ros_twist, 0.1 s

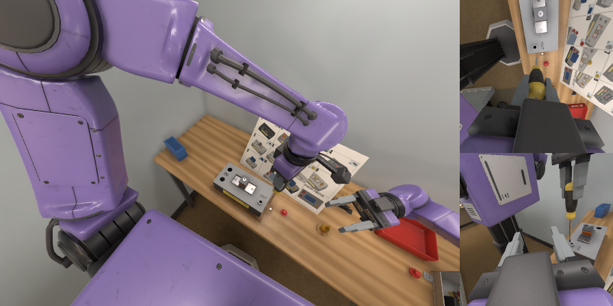R 348 -175 260, -60 80 -5, 80 60 0, 56. L 360 -10 298, 0 -1 -100, 91 -42 1, 28. Base. Camera 117 33 689, 54 27 -80, 45 -89 0

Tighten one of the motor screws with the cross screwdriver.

right_twist: {linear: {x: 0.000, y: 0.000, z: 0.000}, angular: {x: 0.00, y: 0.00, z: 0.00}}
right_gripper: {position: 0.056}
left_twist: {linear: {x: 0.074, y: 0.160, z: -0.004}, angular: {x: -0.03, y: 0.00, z: 0.68}}
left_gripper: {position: 0.000}
cmd_vel: {linear: {x: 0.000, y: 0.000}, angular: {z: 0.00}}
